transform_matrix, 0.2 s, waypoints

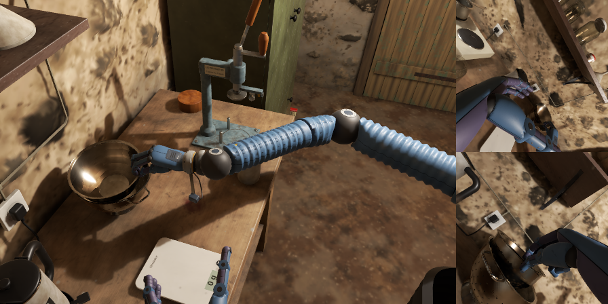R 1062 -57 1049, 76 2 -65, 62 23 75, 2, tips 15 34 144, 23 51 142, 8 51 141, -9 36 58. L 736 309 1283, 56 -82 7, -79 -52 33, 116, tips 15 27 139, 23 -111 142, 6 -111 142, -11 -111 137. Camera 566 615 1864, 23 -70 -68, -95 -32 1
right matrix: -0.165 0.625 0.763 1.062 0.973 0.229 0.023 -0.057 -0.160 0.747 -0.646 1.049; gripper: 0.002; thumb: 0.015 0.034 0.144; index: 0.023 0.051 0.142; middle: 0.008 0.051 0.141; ring: -0.009 0.036 0.058
left matrix: 0.235 -0.792 0.564 0.736 0.238 -0.515 -0.823 0.309 0.942 0.328 0.067 1.283; gripper: 0.116; thumb: 0.015 0.027 0.139; index: 0.023 -0.111 0.142; middle: 0.006 -0.111 0.142; ring: -0.011 -0.111 0.137

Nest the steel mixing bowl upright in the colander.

right matrix: -0.148 0.629 0.763 1.061 0.980 0.198 0.027 -0.057 -0.134 0.752 -0.646 1.047; gripper: 0.000; thumb: 0.018 0.073 0.136; index: 0.019 0.032 0.132; middle: 0.005 0.035 0.132
left matrix: 0.235 -0.793 0.563 0.736 0.237 -0.515 -0.824 0.309 0.943 0.327 0.067 1.283
